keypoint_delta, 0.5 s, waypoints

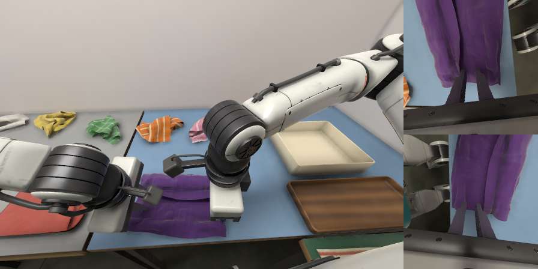R 39 379 149, 0 100 3, 4 -3 100, 22. L -157 407 175, 1 96 28, -4 28 -96, 22. Base. Head -15 42. Camera 427, 0 67 74, 100 0 0

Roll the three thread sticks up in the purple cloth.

R497511477500499494500501494 L495478489499498432499521435 B500500500 E500500
